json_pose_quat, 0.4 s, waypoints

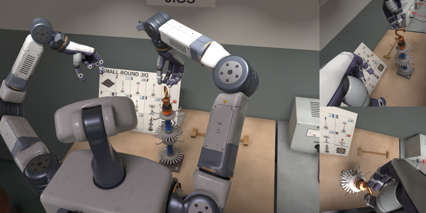R 523 8 439, -37 21 -91, 78 -46 -42, 13, tips 15 33 124, 21 61 125, 4 61 125, -13 62 121, -28 63 110. L 456 253 479, -15 -21 -97, -80 60 0, 36, tips 15 -12 125, 15 -82 125, 7 -44 74, -10 -41 66, -21 -39 60. Base. Camera -361 -301 1075, 73 27 -63, 29 -95 -8
{"right": {"position": [0.523, 0.008, 0.439], "rotation": [0.185, -0.846, -0.488, 0.109], "gripper": 0.013, "thumb": [0.015, 0.033, 0.124], "index": [0.021, 0.061, 0.125], "middle": [0.004, 0.061, 0.125], "ring": [-0.013, 0.062, 0.121], "little": [-0.028, 0.063, 0.110]}, "left": {"position": [0.456, 0.253, 0.479], "rotation": [0.115, 0.446, -0.886, 0.058], "gripper": 0.036, "thumb": [0.015, -0.012, 0.125], "index": [0.015, -0.082, 0.125], "middle": [0.007, -0.044, 0.074], "ring": [-0.010, -0.041, 0.066], "little": [-0.021, -0.039, 0.060]}, "base": [0.000, 0.000, 0.000]}

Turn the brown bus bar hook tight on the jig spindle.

{"right": {"position": [0.517, 0.010, 0.440], "rotation": [0.112, -0.513, -0.831, 0.185], "index": [0.021, 0.060, 0.125], "little": [-0.027, 0.064, 0.109]}, "left": {"gripper": 0.037, "index": [0.015, -0.082, 0.126]}}
